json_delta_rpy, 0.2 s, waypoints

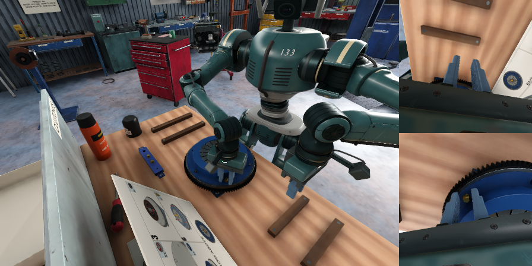R 462 98 90, 0 1 -100, 39 -92 -1, 23. L 418 290 180, 1 0 -100, 99 -13 1, 22. Base. Camera 777 347 593, -52 -61 -60, -74 68 -5

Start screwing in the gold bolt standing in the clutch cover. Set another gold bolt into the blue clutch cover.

{"right": {"position": {"x": 1.5, "y": 1.3, "z": 11.0}}, "left": {"position": {"x": 0.1, "y": 0.1, "z": -0.2}, "rotation": {"roll": 0.0, "pitch": 0.0, "yaw": -0.1}}}
